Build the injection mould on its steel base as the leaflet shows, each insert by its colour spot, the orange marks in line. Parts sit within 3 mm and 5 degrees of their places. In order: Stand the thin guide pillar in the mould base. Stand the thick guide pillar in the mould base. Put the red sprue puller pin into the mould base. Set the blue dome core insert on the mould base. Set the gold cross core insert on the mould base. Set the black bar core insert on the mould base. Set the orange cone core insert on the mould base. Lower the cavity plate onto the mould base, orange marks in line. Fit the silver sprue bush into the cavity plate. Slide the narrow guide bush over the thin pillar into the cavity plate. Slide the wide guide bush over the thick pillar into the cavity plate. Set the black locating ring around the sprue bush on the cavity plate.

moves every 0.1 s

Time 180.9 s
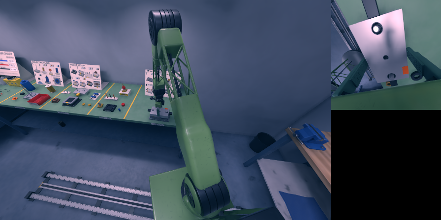C546 R488700437500600500520500598104e500528399

R500501499
R500501500
R501500500
R501500500
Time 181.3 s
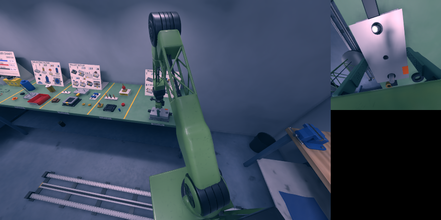C546 R488702437500600500520500598104e500530401

R500499499
hold
hold
hold
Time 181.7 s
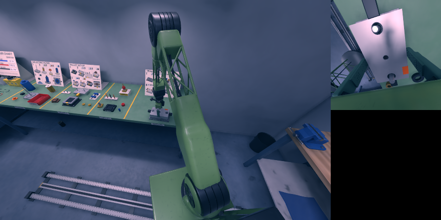C546 R488703437500600500520500598104e500530401

hold
R500496500
hold
hold
hold
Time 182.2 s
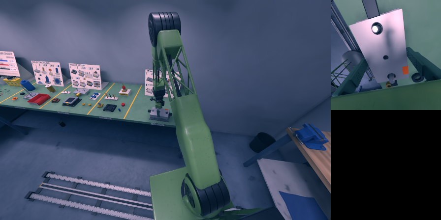C546 R488703437500600500520500598104e500530401

R500500500500500500510
hold
hold
R500496500
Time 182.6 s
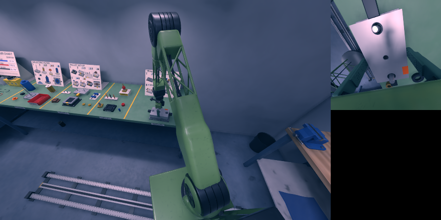C546 R488702437500600500520500598104e500530401

R500491500
R500484499
R502479500500499500460
R512476507500493500460
